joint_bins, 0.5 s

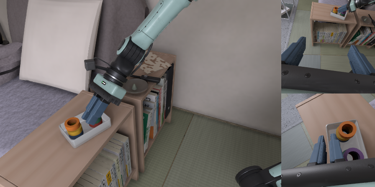R joints 27 61 2 61 65 30 61, 551 -327 544, 65 36 -67, 49 -87 0, 13. L joints -4 14 -13 147 122 44 -4, 293 76 746, 58 -64 -50, -74 -68 0, 94. Torso joints 163. Camera 499 134 953, -17 -78 -60, -97 23 -3

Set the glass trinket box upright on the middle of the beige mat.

128 147 128 109 127 128 128 35 128 128 128 128 128 128 128 255 128
